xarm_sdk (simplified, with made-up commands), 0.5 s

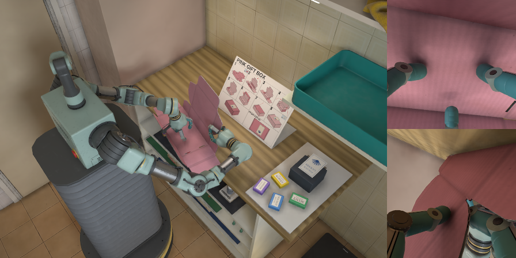R 540 -178 902, 5 98 -21, -99 7 10, 0, tips 0 -10 144, 3 5 141, -7 3 142. L 460 -47 823, 24 -1 -97, -46 88 -12, 65, tips 0 40 146, 35 -20 146, -35 -20 147. Base. Camera -184 -1024 2191, 38 53 -76, 77 -63 -5
right.set_servo_cartesian([539.9, -177.8, 901.8, 154.2, 76.7, -119.2])
right.set_gripper_position(0)
right.move_thumb(0.0, -9.7, 143.6)
right.move_index(3.4, 4.6, 141.5)
right.move_middle(-6.8, 3.3, 142.4)
left.set_servo_cartesian([460.2, -47.3, 823.0, -172.8, 12.0, -151.1])
left.set_gripper_position(387)
left.move_thumb(0.0, 40.5, 146.4)
left.move_index(35.4, -19.9, 146.3)
left.move_middle(-34.7, -19.7, 146.6)
base.move(0.0, 0.0, 0.0)

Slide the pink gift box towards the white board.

right.set_servo_cartesian([541.4, -164.3, 901.3, 154.5, 76.7, -118.8])
right.set_gripper_position(41)
right.move_thumb(0.0, 6.4, 133.8)
right.move_index(-11.8, -6.8, 128.9)
right.move_middle(12.6, -6.9, 128.3)
left.set_servo_cartesian([459.5, -45.2, 817.1, -173.1, 12.2, -144.0])
left.set_gripper_position(406)
left.move_thumb(0.0, 39.7, 146.7)
left.move_index(39.4, -22.9, 148.4)
left.move_middle(-35.4, -19.8, 146.6)
base.move(0.0, 0.1, 0.0)
